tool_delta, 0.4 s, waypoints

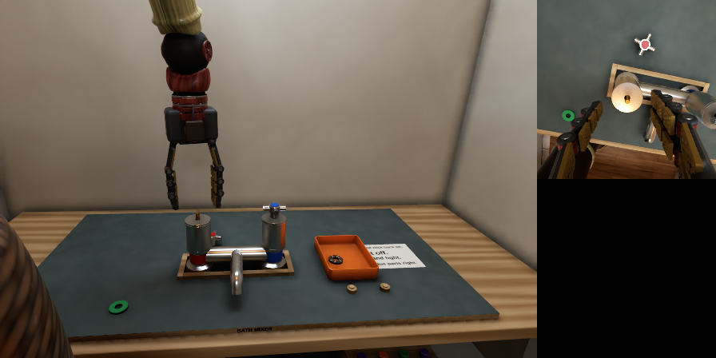R -141 267 614, 0 100 1, 94 -1 34, 68. Base. Camera 448, 1 34 94, 100 -3 0

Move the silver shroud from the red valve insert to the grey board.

R500501563500500500500 B500500500
